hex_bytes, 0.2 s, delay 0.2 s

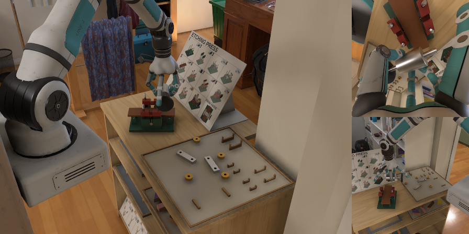R -43 671 1186, 4 100 -5, 99 -3 15, 39, tips 0 -32 146, 111 -36 130, 15 22 145, -10 20 146, -111 -36 129. Base. Camera 842, 0 55 83, 100 1 0

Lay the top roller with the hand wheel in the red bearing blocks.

86E75187480E7FA823D94800800800800800800800800800800800800800800800800800800
